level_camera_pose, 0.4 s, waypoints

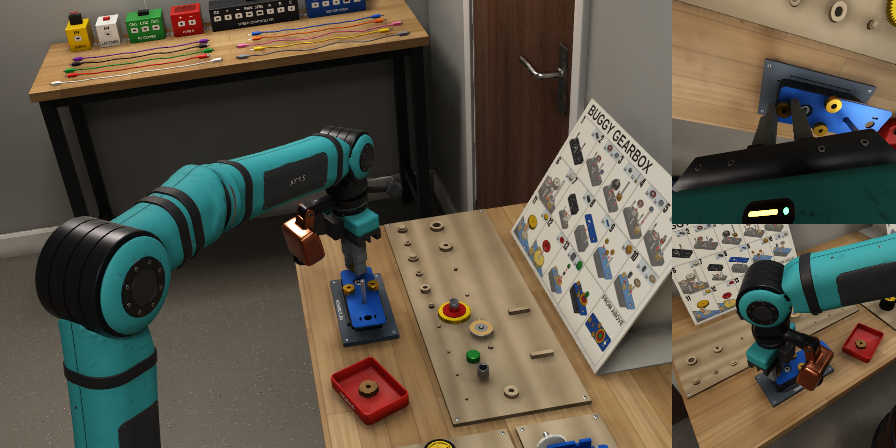R -52 864 1249, 0 100 0, 56 0 -83, 20. Camera 928, -5 53 85, 99 10 0
R487716562500600500556500417020

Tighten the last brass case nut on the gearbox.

R487716562500600501464501407000
